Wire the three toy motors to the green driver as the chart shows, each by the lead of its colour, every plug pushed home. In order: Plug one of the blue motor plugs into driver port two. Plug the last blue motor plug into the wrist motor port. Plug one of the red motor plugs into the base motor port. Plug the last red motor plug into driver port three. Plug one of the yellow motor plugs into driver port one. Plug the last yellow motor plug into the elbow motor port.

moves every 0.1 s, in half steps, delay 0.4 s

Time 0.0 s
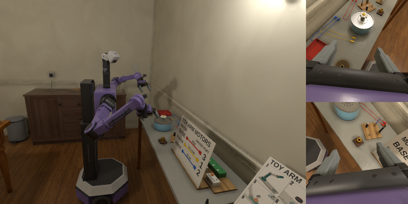C517 R502605511541567562591467476094e415621482 L488595669550562440421504438094e392587743

hold
R500496500 L500496500
R500488500e500488500 L500488500e500488500
R500476500e500476500 L500476500e500476500
R500462500e500462500 L500462500e500462500
R500450500e502452499 L498450501e500454500
R500438500e506444498 L500438500e502446499
R500440500e504446499 L500440500e502446499
R500446500e502448499 L500446500e502448499
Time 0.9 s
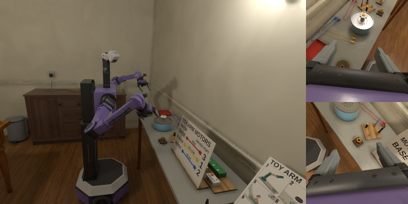C517 R502604511541567562591467476094e415620481 L488593669550562440421504438094e392585743

R500450500e500450500 L500450500e500450500
R500452500e498450501 L500452500e500450500
R498450501e498450501 L500450500e500448500
R498448501e500448500 L500448500e500448500
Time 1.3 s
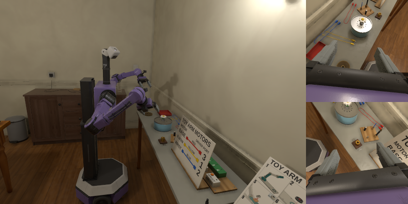C517 R502594511541567562591467476094e415611481 L488584669550562440421504438094e392576743

R500450500e500450500 L500450500e500450500
R500450500e500450500 L500450500e500450500
R500450500e500450500 L500450500e500450500
R500450500e500450500 L500452500e498450501
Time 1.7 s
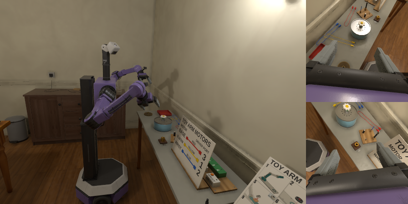C517 R502585511541567562591467476094e415602481 L488575669550563440421504438094e392568743

R500448500e500450500 L498448501e500450500
R500450500e500450500 L498450501e500450500
R500450500e500450500 L500450500e500450500
R500452500e500450500 L500452500e500450500
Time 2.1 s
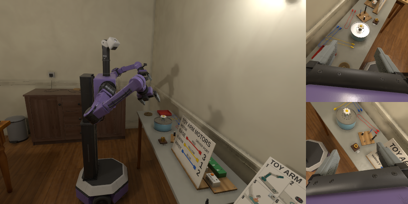C517 R502575511541567562591467476094e415591481 L488565668550563440421504438094e392557743

R500452500e498450501 L500450500e500450500
R500454500e496452501 L500454500e498450501
R500462500e494456502 L500462500e498454501
R500474500e496468501 L500474500e498468501
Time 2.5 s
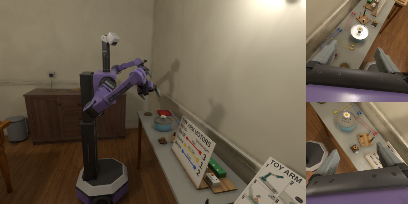C517 R502568511541567562591467476094e415584481 L488558669550563440421504438094e392550743

hold
hold
hold
hold
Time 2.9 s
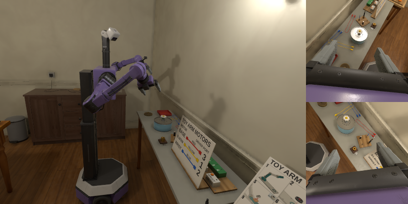C517 R502560511541567562591467476094e415576481 L488550668550562440421504438094e392541743

B500500498
B500500493
B500500486
B500500479
R499498498 B500500473
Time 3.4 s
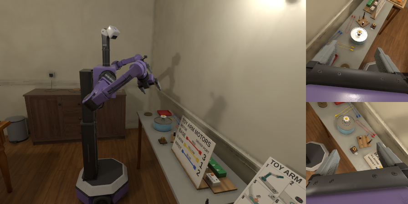C517 R502558511540567562591467476094e414574481 L488548668550562440421504438094e392540743

B500500467
R497498499 B500500461
R497500499 B500500455
B500500450
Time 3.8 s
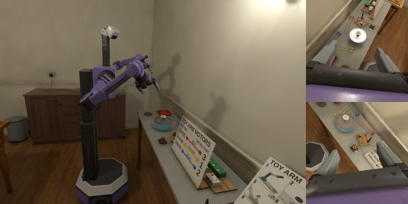C517 R498558507543567560590467473094e410574481 L490548665548562438419504441094e397539743

L501500497 B500500445
B500500440
B500500435
B500500431
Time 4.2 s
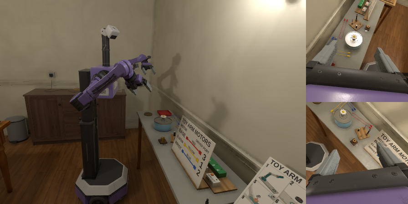C517 R486558495549567555587467463094e395574479 L496548653540562433413504451094e412539741

B500500428
R497500500 B500500424
B500500421
B500500419
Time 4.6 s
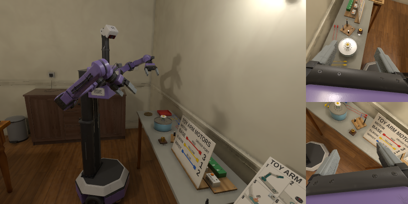C517 R464558479558567546579467448094e372574480 L503548632528563427406504467094e436539734

L498498499 B500500418
B500500416
R500498500 B500500414
B500500414
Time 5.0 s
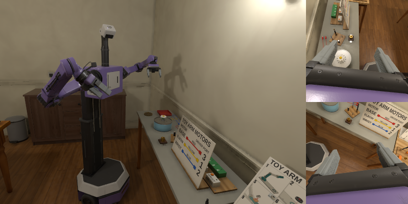C517 R433558465567567531565467431094e344574487 L505548606511563423401504490094e463539720

B500500414
B500500415
B500500416
B500500418
